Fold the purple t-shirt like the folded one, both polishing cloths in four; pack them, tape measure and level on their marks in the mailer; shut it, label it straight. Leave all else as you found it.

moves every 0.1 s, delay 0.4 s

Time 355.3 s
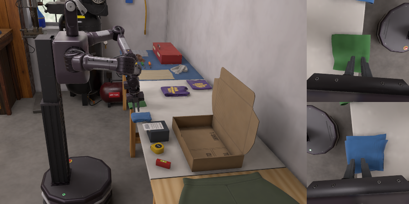C525 R482708657516599505597484518023e470607588 L472709710516599501403516484028e438604769

R483498496506500484507 L484499496502500484507e506507495
R487498496505500484500 L487498495502501484500e507511493
R491499498505499484500 L490498497502501483500e509513491
R494501499505499484500 L495501499503500483500
R497504499504500483500e503521517 L498504500504500483500
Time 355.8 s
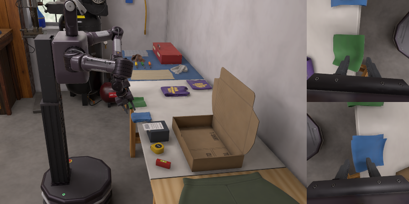C525 R473708655545588514587454516050e469610585 L463708708546589503413546485050e437607770

R498509500504500483500e504524524 L499508499504500483500
R498512501504500483500e502525527 L498512498504500482500e497547491
R498514501504501482500e500527528 L498515500504500482500e501535484
R498516500504500482500e498528530 L498516499504500482500
R499516499504500482500 L499516498504500482500
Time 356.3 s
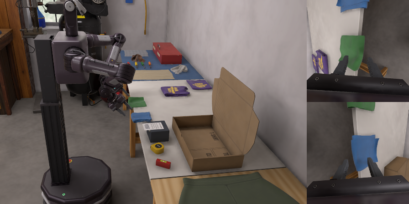C525 R470710654569569520568428512050e471621592 L461710707572569506432572488050e440624764

R500513500504500483500 L500512499504500482500
R500508500504500483500 L499508500504500483500
R499504500504500484500 L499504500503500484500e506510478
R498501500502500490500 L499501500502500490500e508501483
R499500500
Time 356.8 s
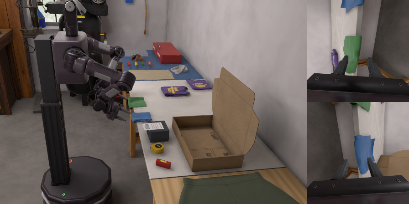C525 R470719654588541523540409507050e469637606 L460719707591540510460591493050e439643755

hold
hold
R502499500 L503499501
R506499501 L507499501
R511499503 L511499502
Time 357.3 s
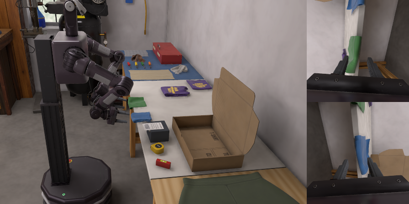C525 R470720655594526524525403505050e466644610 L460720707596526510475597495050e441646749

R515500504 L514499503
R516500503 L515500504
R515499503 L515500504
R511499503 L512499502
R508499502 L508499501
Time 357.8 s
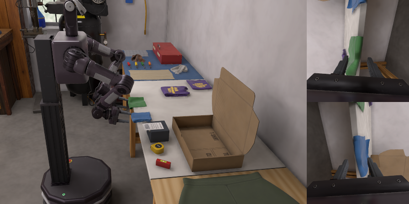C525 R475720656594526524526403505050e468641612 L465720708596526510474597495050e442643748

L503499501
hold
hold
R499499500500500500490 L499499500500500500490
hold
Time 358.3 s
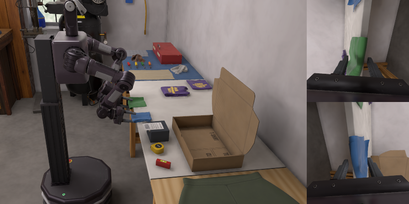C525 R481720657594526524526403505050e469638614 L471720709596526510474597495050e445639746

hold
hold
hold
hold
R499500499500500500490 L499500499500500499490
hold
